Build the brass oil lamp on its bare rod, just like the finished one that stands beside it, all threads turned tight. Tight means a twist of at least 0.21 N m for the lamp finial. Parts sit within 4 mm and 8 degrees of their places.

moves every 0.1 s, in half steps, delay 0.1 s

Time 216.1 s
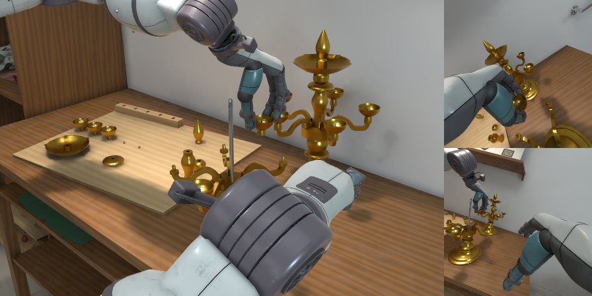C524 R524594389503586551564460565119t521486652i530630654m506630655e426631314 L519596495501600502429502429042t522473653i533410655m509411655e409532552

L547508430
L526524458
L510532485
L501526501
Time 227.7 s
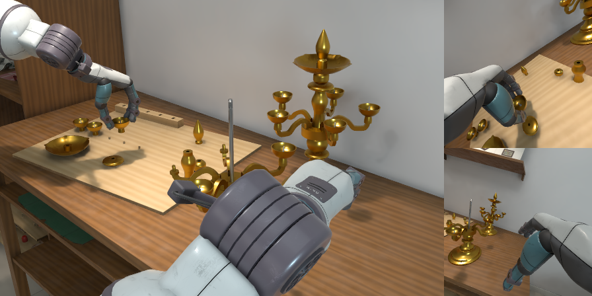C524 R524594389503586551564459565119t521486652i530630654m506630655e427631314 L430626573505600503430506429042t522474653i534411655m509412655e300549593

L546468392
L548466394
L549466392499502499500e612482495
L548468394
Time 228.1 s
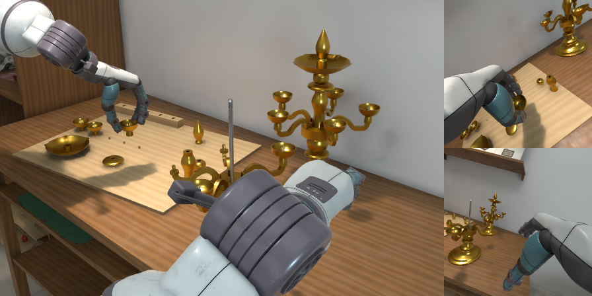C524 R524594389503586551564459565119t521486652i530630654m506630655e427631314 L440619551507600503430507429042t522474653i534411655m509412655e319547595

L546468392
L546466392e621482479
L548466394e621478473
L548466394500500497500e621476464
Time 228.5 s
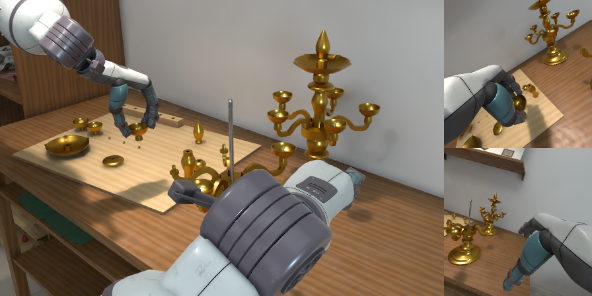C524 R524594389503586551564459565119t521486652i530630654m506630655e427631314 L449613530507600502430507429042t522474653i534411655m509412655e343544592

L548470394e620482460
L548466394e618480453
L548466394e617478443
L546464392499502499500e612478435
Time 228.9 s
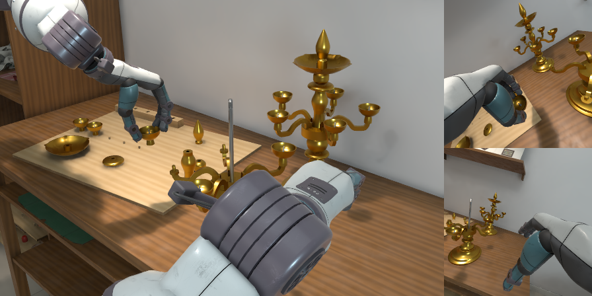C524 R524594389503586551564460565119t521486652i530630654m506630655e427631314 L459606509509600502430508429042t522474653i534411655m509412655e367539584

L546466392e606480432
L545470393e602484427
L545470399500500497500e594484427
L539478416e575490437
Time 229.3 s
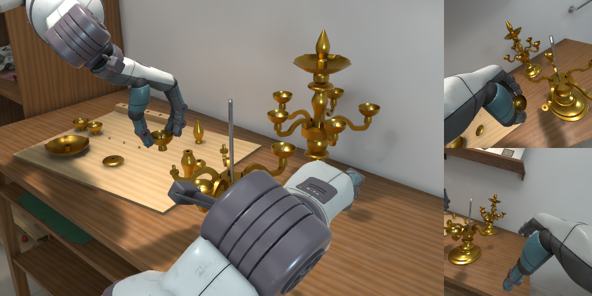C524 R524594389503586551564460565119t521486652i530630654m506630655e427631314 L468599487509600502430508429042t522474653i534411655m509412655e389535571

L527496438e555500450
L513514468e532508470
L504526490
L500526500
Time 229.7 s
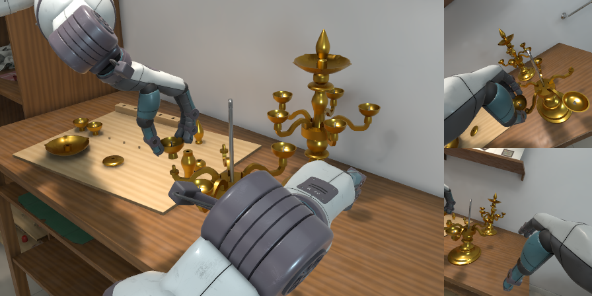C524 R524594389503586551564459565119t521486652i530630654m506630655e427631314 L474599476510599502430509429042t522474653i534411655m509412655e402534560

L500514500
hold
L499502499
hold
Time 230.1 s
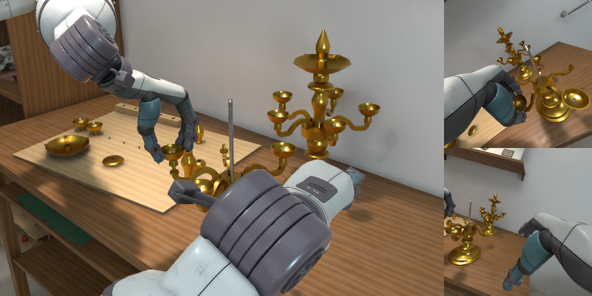C524 R524594389503586551564459565119t521486652i530630654m506630655e427631314 L474602476510599502430509429042t522474653i534411655m509412655e402537560

hold
hold
L499498501501500501500
L499498501504500502500
hold
